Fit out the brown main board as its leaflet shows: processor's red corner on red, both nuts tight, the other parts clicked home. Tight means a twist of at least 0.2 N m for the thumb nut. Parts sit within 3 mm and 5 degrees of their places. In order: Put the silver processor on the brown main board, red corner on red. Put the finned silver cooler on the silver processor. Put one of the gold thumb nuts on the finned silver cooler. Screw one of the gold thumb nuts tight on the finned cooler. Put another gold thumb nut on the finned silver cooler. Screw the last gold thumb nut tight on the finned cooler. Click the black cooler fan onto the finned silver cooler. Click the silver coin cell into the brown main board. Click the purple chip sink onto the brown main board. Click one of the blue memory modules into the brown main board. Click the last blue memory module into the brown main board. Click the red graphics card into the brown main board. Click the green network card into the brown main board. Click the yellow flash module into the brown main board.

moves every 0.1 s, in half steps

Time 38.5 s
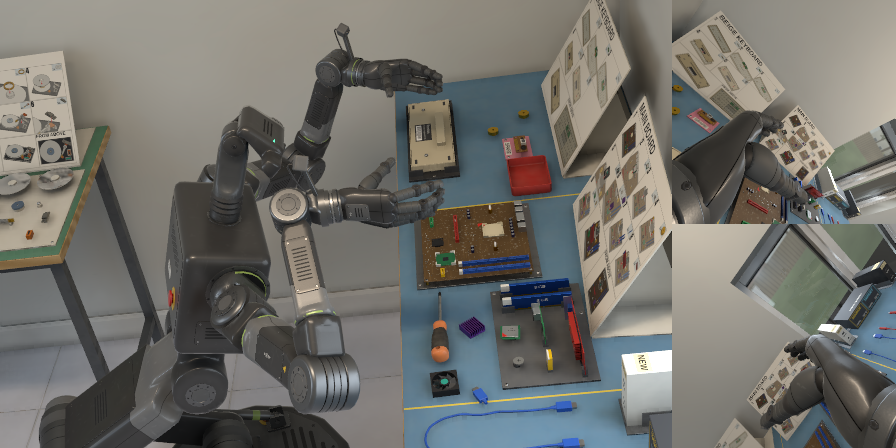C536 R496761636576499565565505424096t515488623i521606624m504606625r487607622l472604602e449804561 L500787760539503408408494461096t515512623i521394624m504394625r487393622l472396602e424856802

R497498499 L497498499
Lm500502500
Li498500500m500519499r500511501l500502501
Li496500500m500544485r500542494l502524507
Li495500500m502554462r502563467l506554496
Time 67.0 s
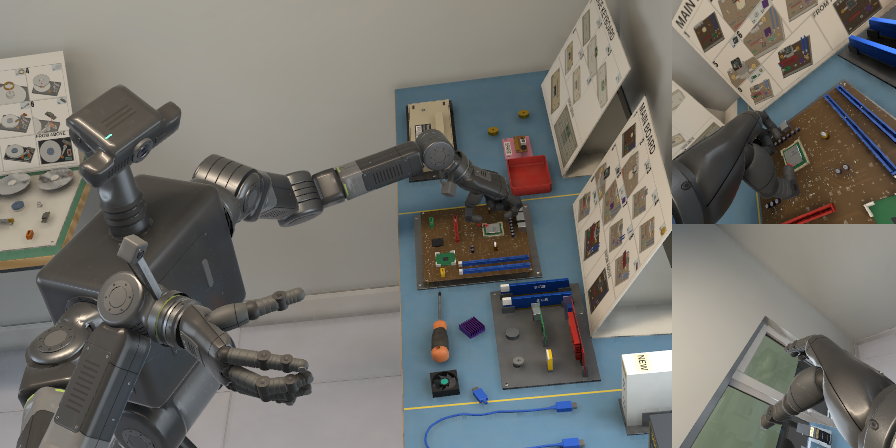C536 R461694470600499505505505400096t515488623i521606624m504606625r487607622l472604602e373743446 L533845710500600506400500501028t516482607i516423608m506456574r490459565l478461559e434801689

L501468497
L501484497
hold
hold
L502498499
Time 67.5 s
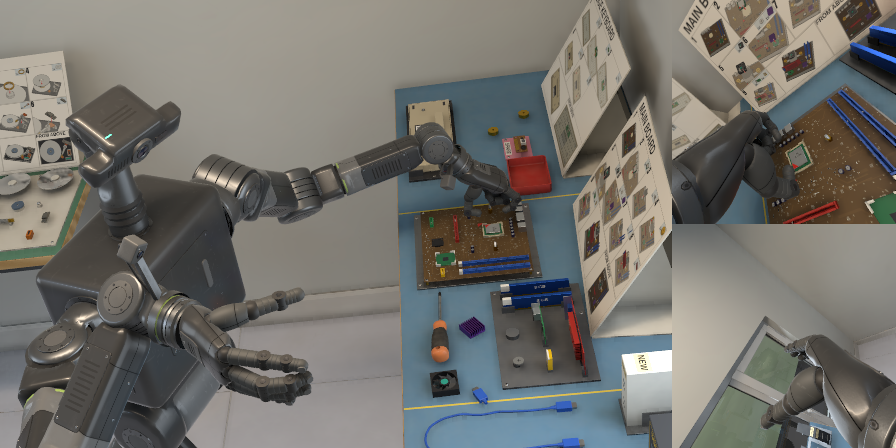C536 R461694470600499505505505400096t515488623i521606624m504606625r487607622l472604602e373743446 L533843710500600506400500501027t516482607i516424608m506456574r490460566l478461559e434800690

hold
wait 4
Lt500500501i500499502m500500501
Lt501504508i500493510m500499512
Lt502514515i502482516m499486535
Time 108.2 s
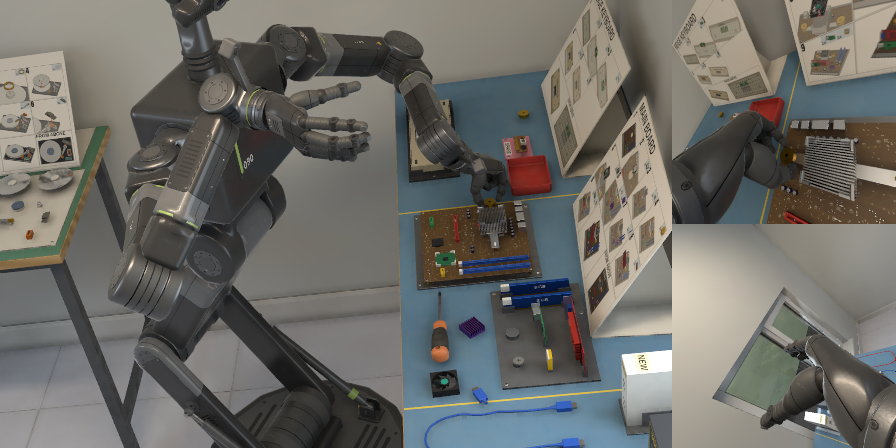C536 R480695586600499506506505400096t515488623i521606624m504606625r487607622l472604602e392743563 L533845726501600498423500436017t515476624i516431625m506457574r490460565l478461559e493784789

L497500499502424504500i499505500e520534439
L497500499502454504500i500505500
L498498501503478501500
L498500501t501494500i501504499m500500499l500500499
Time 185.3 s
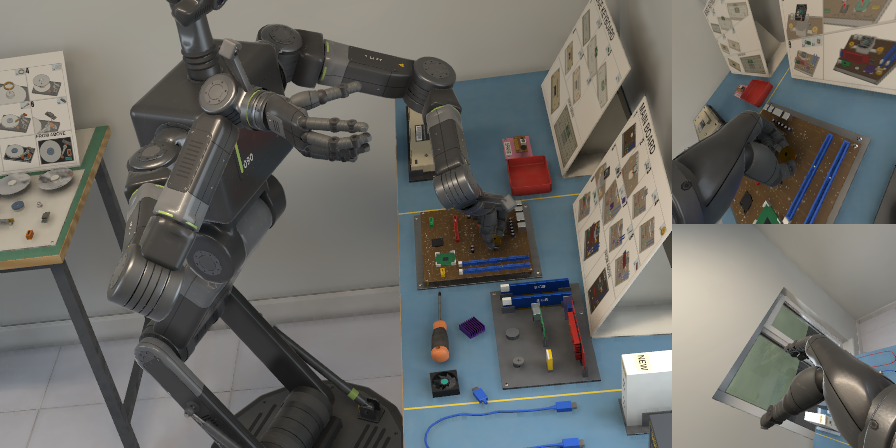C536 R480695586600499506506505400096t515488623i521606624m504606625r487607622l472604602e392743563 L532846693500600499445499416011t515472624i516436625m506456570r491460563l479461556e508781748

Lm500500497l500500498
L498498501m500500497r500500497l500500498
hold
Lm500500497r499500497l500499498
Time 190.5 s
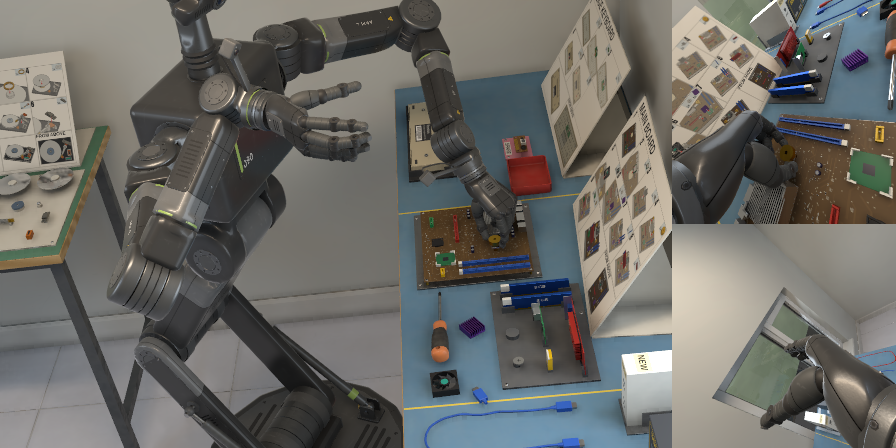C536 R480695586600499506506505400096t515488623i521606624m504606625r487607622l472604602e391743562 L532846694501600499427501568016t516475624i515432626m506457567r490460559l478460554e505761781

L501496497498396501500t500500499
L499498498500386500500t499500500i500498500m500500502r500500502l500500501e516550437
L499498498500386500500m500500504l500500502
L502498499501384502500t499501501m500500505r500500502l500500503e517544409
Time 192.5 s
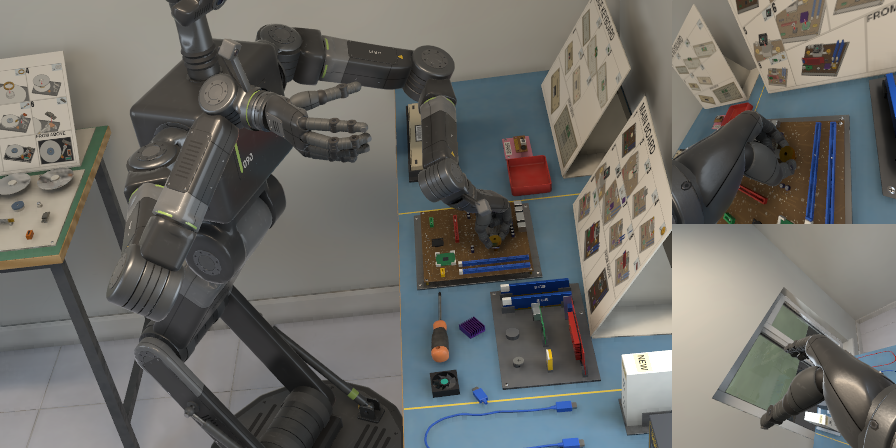C536 R480695586600499506506505400096t515488623i521606624m504606625r487607622l472604602e391743562 L532846693500600499412500452010t515471624i516436625m506457567r491460559l479461554e508779756

L499498503500612500500
L499498503500614500500
L501498502499614498500m500499498r500499499l500499499e486452587
L501498502499614498500
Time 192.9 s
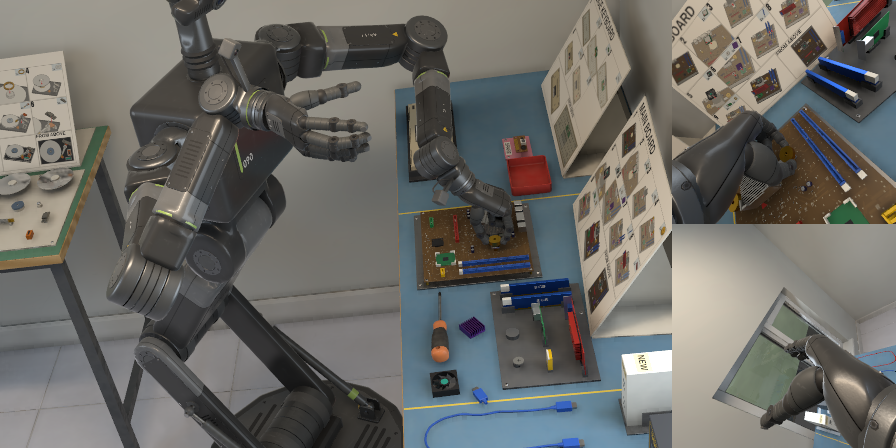C536 R480695586600499506506505400096t515488623i521606624m504606625r487607622l472604602e391743562 L532846693500600500405500531010t516471624i516436625m507456564r490459557l478459552e507770773

L499498503499612498500
L499498503498604501500m500499499r500499499l500499499e493448538
L501498502497584499500t500493498i501507498
L503496501497552499500t500501500i500501500m500500501r500501500l500501500
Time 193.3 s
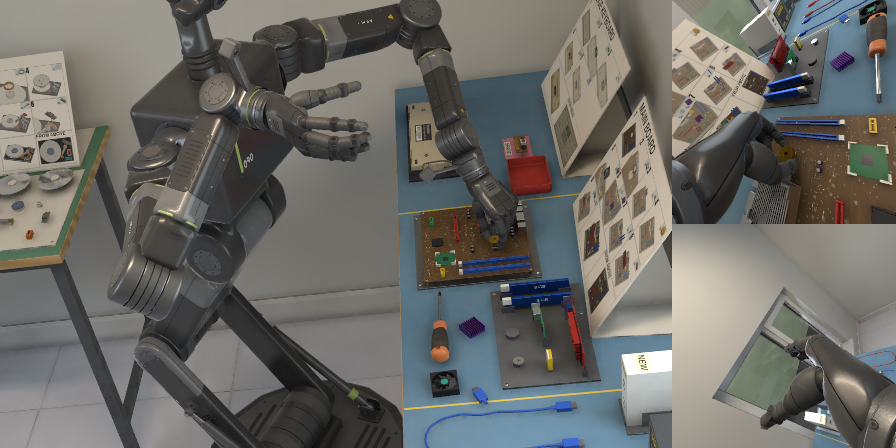C536 R480695586600499506506505400096t515488623i521606624m504606625r487607622l472604602e392743563 L532846693501600499445501583011t516471624i515435625m507455563r490458556l478458551e506760781

Lt500501500i500499500m500501501r500501501l500501501
L500498500500498500500t499502500i500499500
L498500501500472500500t499502500i500498500
L498500501498442501500t499502500i500498500e492540502
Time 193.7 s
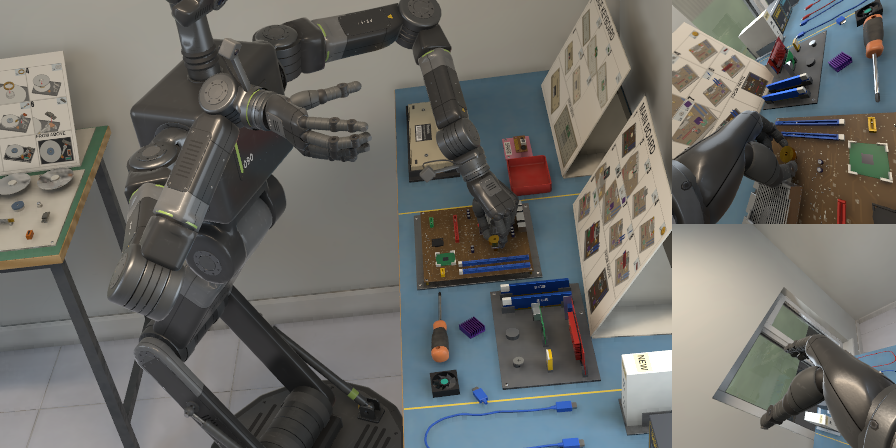C536 R480695586600499506506505400096t515488623i521606624m504606625r487607622l472604602e392743563 L532846693501600500438501579015t516474624i515433625m507456564r490459557l478459552e506759781

L501498502498414501500
L502496499500396500500m500500502r500500502l501500501
L500498500500386500500t500501500i500499500m500501505l501501502e516548437
L499498498500384500500m500500506r500501505l501502503
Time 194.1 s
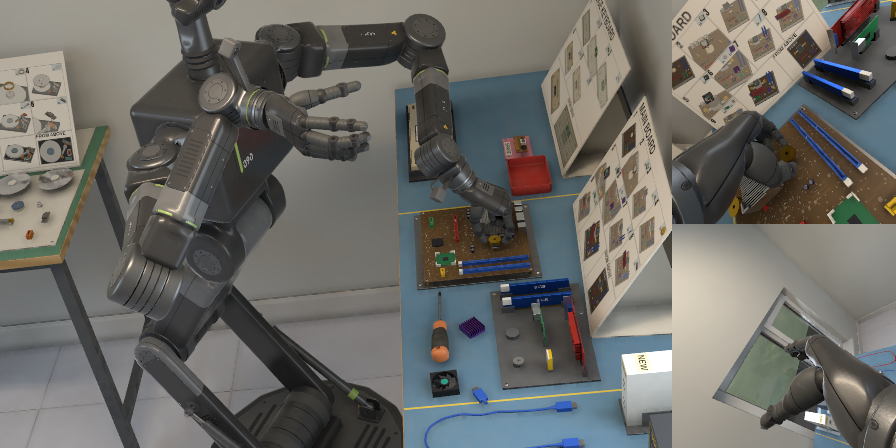C536 R480695586600499506506505400096t515488623i521606624m504606625r487607622l472604602e392743563 L532846694500600499401501517016t516475624i515431625m507457567r490459559l479460554e506770775

L501498497500384500500m500500506l501502503
L497500499501384502500m500500505r500501503l501501503e510544406
L498500501501388502500t499501500r500500502l500500502
L498498501501396502500m500500502r500500502l500500502
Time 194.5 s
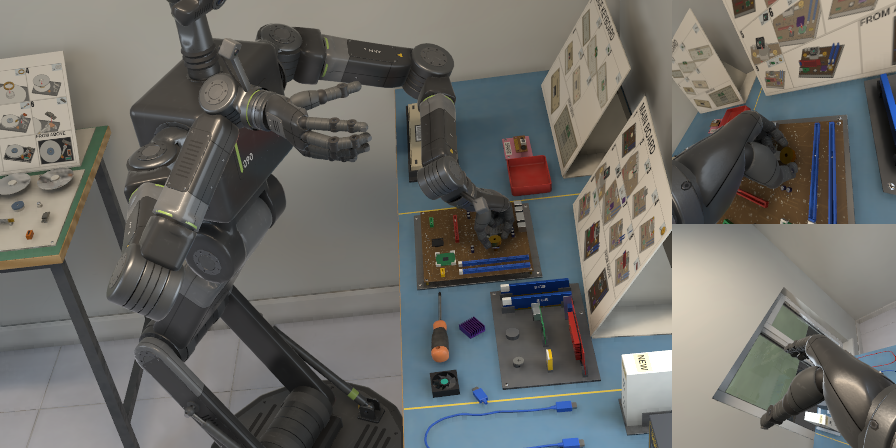C536 R480695586600499506506505400096t515488623i521606624m504606625r487607622l472604602e391743562 L532846693501600498420499440017t515475624i515431625m507457573r490460563l479462557e508779758

L496500502502416504500t500495500i500505500m500500502r500499503l500499503e497528436
L496498502501446502500t500495500
Li500505500
L498498501502502499500t499500500i500502500
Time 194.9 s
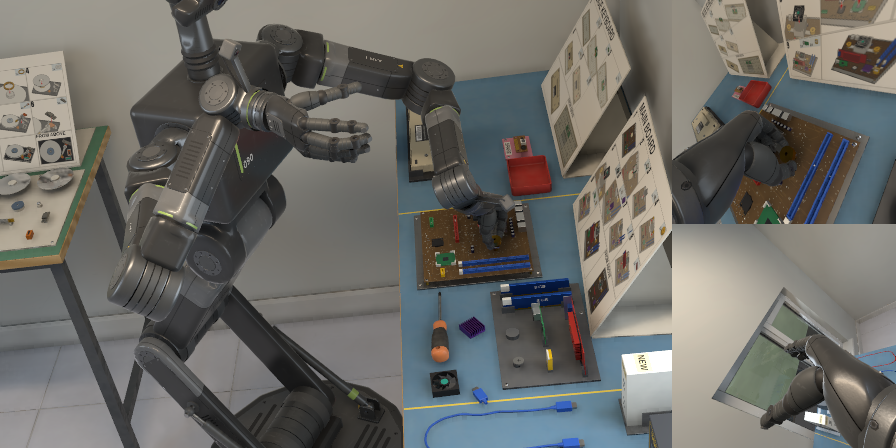C536 R480695586600500506506505400096t515488623i521606624m504606625r487607622l472604602e392743563 L532846693500600499443499418012t515472624i515434626m507457575r490459566l479461560e507783749

L498498501502530499500t500495499i500507498m500500499r500500499l500500499
L498498501500560500500t501489497i501512496m500500497r500500497l500500497
L499498503500586500500t501486496i502515495
L499498503500602500500t500489497i502512497m500500497r500500497l501500497e503458578
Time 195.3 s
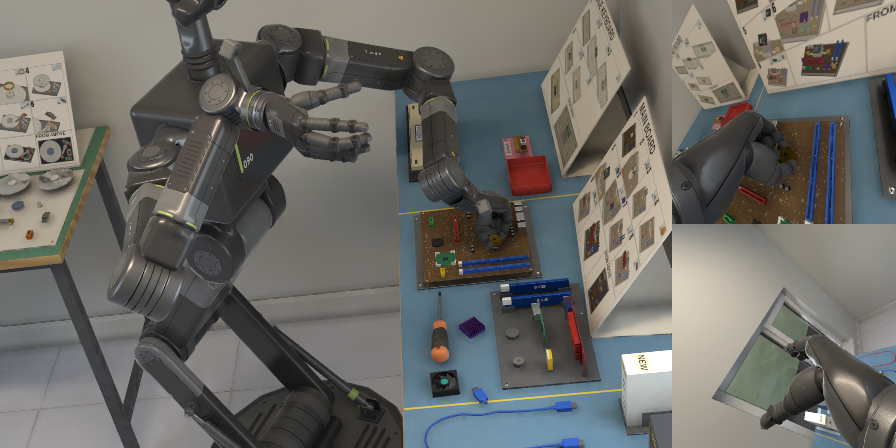C536 R480695586600499506506505400096t515488623i521606624m504606625r487607622l472604602e392743563 L532846693500600499412500452010t516471624i515436625m507457572r491459563l479461557e508780756

L499498503499610498500t500488496i502512496m500500497r499500497
L499498503499614498500t500487496i502513496m500500497l501499498
L499498503499616498500m500500497r500500497l500500498e484454588
L499496503499616498500m500500497l500500498
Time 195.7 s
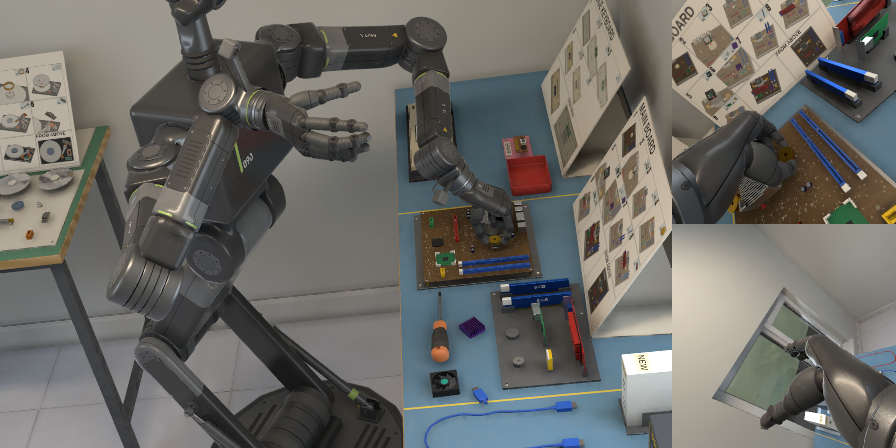C536 R480695586600499506506505400096t515488623i521606624m504606625r487607622l472604602e391743562 L532846693500600500405500531010t516471624i515436625m507456568r490460560l479460554e507770773

L499496503499610498500m500500497r500499497l500500498e487448559
L499498503500604500500
L500496504499584498500t499494498i501507498r500500499
L502496504497554499500t500501500i500501500m500500502r500501501l500500501
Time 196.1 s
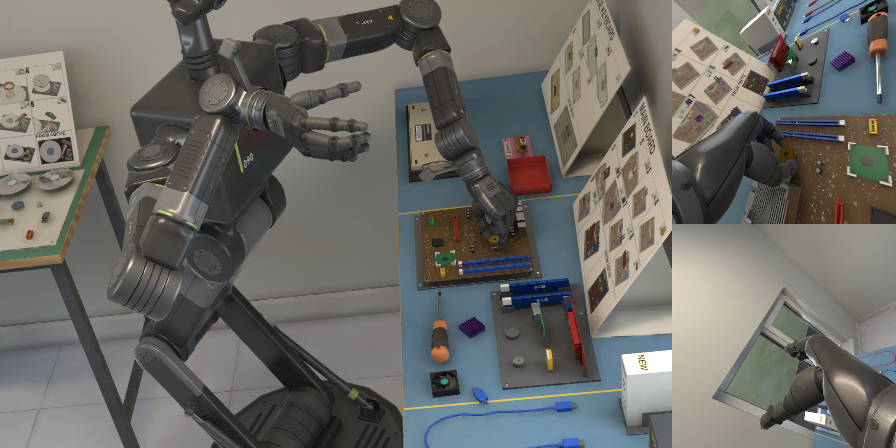C536 R480695586600499506506505400096t515488623i521606624m504606625r487607622l472604602e391743562 L531846693501600500444501583011t516471624i515435625m507457566r490459558l479460553e505760781

L501496502497528499500t500501500i500499500m500500502
Lt500502500i500499500r500500501
L501498502t499502500i500499500
Li500499500
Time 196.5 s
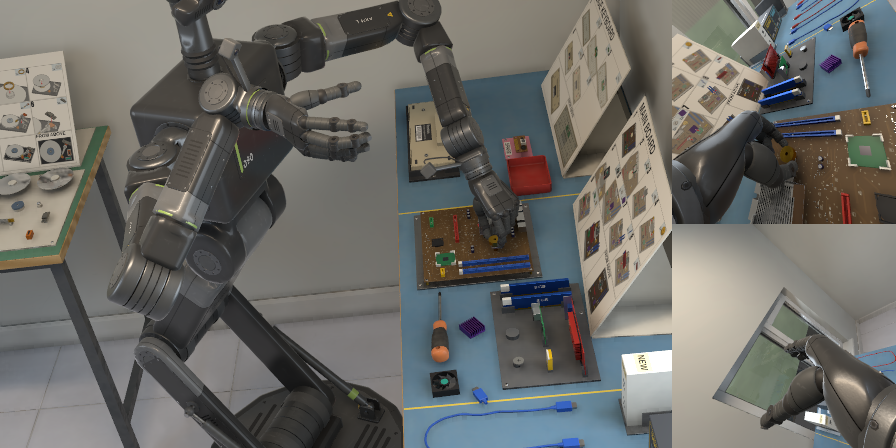C536 R480695586600499506506505400096t515488623i521606624m504606625r487607622l472604602e392743562 L532846693501600499451502587014t517474624i515433625m507457568r490460559l478460554e506758781

hold
hold
L498498501501492502500i500499500m500500502r500500502l501501502
L498498501501480502500t499501500i500498500m499499503r500500504l501502503
L497500499500454500500m499499504e493532504
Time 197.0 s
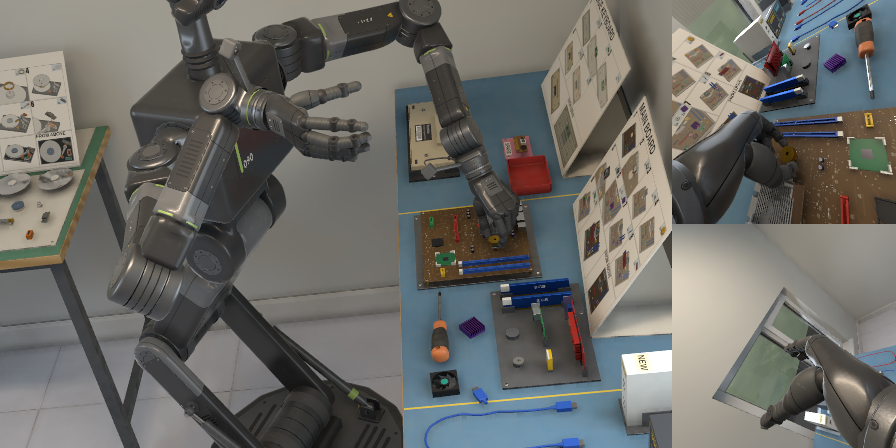C536 R480695586600499506506505400096t515488623i521606624m504606625r487607622l472604602e392743563 L532846693500600499445501584016t516475624i515432625m507456569r490460561l479461556e505759782

L498500501500428500500m500500502r500499503l500500502
L500498500500404500500m500500502r500500502
L500498500500392500500m500500502r500500502l500500501e512548450
L499498498500386500500l500500502
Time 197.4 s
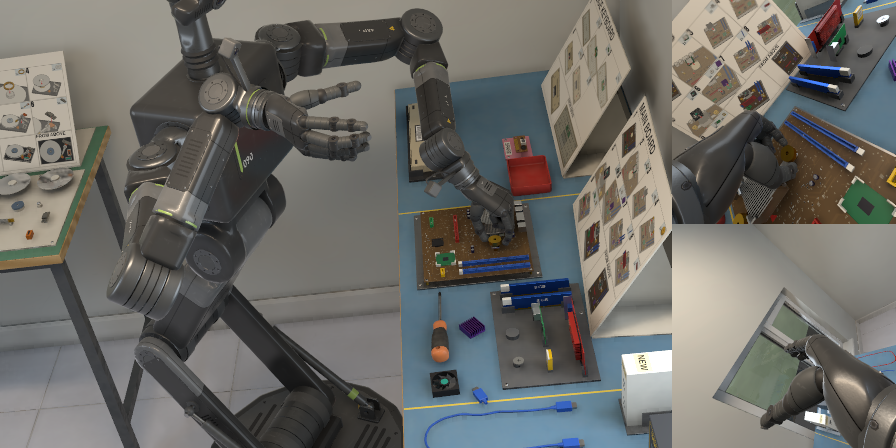C536 R480695586600499506506505400096t515488623i521606624m504606625r487607622l472604602e391743562 L532846694500600499407500536017t515475624i515430625m506456572r491460564l479462558e506769777

L501498497500386500500m500500502r499500502e518544415
L499500498500384500500
L497498499501386502500r500500501e509542407
L496498502501390502500
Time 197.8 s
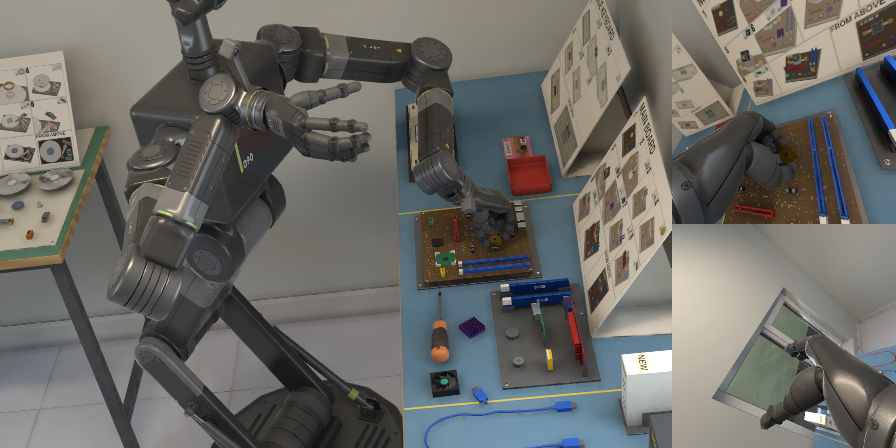C536 R480695586600499506506505400096t515488623i521606624m504606625r487607622l472604602e392743563 L532846693500600498410499457017t515475624i515430625m506456574r490460566l479462560e508778760

L498498501501402502500t500499500i500503500
L498500501503430501500t500496500i500505500
L498500501503462501500i500505500
L496498502501492502500i500505500
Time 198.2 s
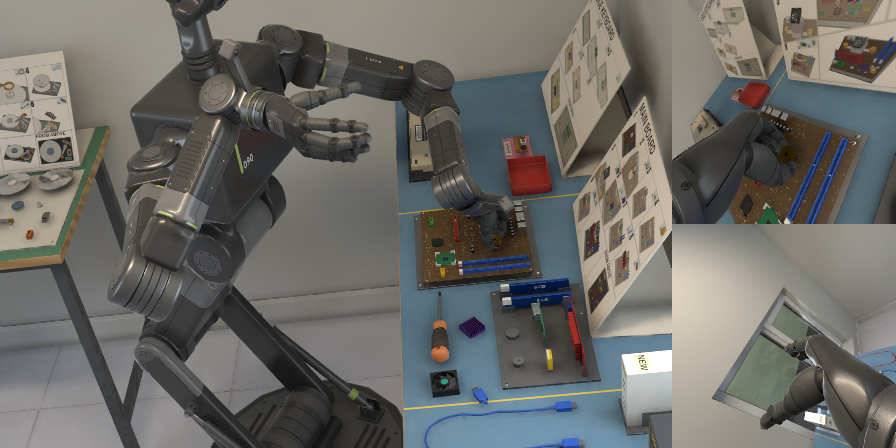C536 R480695586600499506506505400096t515488623i521606624m504606625r487607622l472604602e392743563 L532846693501600499442499419014t515473624i515434626m506456574r490460566l479462560e507784749

L497498504500514500500t500501500i500501499
L499498503500546500500t500496499i501506498m500500499r500500499l500499499e506478528
L498498501500574500500t500490498i501511497m500500497r500500497l501499498
L498498501499596498500t501487497i502514496l501499497
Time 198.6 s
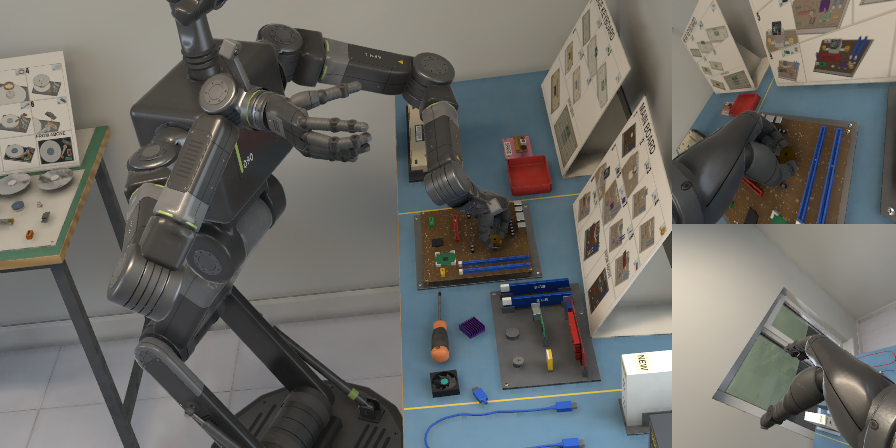C536 R480695586600499506506505400096t515488623i521606624m504606625r487607622l472604602e391743562 L532846693500600499427499431012t516472624i515435625m506456574r490459566l478461559e508781754

L498498501499606498500i502514496m500500497r500500497e501458581
L499496503499614498500t500487497i502515496m500500497r500500497l500500498
L498498501499614498500i502514496m500500497r500500497l500500498
L498498501499614498500m500500497r500500497l500500498e484452584
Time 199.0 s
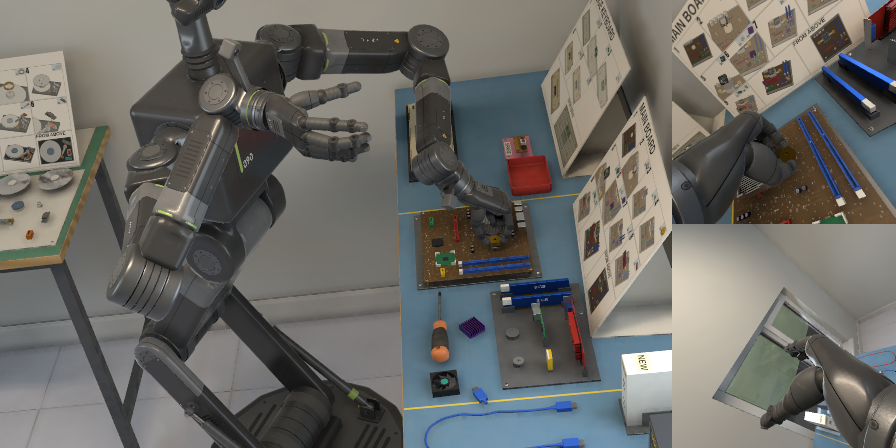C536 R480695586600499506506505400096t515488623i521606624m504606625r487607622l472604602e391743562 L532846693500600500401500511011t516471624i515437625m507456569r490460561l479460555e507772772

L499498503500614500500t500487496m500500497r500500497l500499498
L499498503500608500500
L499498503498596501500t500490497i502511497m500500498l500500499e499446523
L501498502497568499500t500497499i501504499m500500501r500500501l500501500
